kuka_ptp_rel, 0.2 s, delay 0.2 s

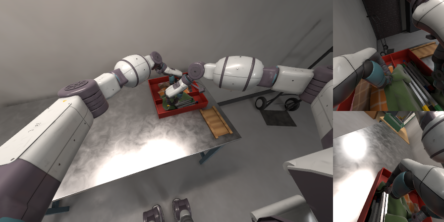R joints 85 58 -86 106 99 -48 -51, 618 -173 92, 9 1 -100, 5 100 1, 0, tips 22 49 152, 26 67 153, 9 55 78. L joints 88 1 -85 47 119 -60 -50, 743 -252 81, -30 -15 -94, -9 99 -13, 0, tips 20 -48 151, 25 -66 153, 8 -56 79. Torso joints 511. Base. Head -14 54. Camera 164 -18 672, 56 -14 -81, -25 -97 0

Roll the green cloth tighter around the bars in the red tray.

R: PTP_REL {A1 -0.24, A2 -0.45, A3 0.11, A4 -0.90, A5 0.25, A6 -0.03, A7 -0.63}
L: PTP_REL {A1 -0.01, A2 -0.04, A3 0.01, A4 -0.10, A5 0.02, A6 -0.04, A7 -0.05}
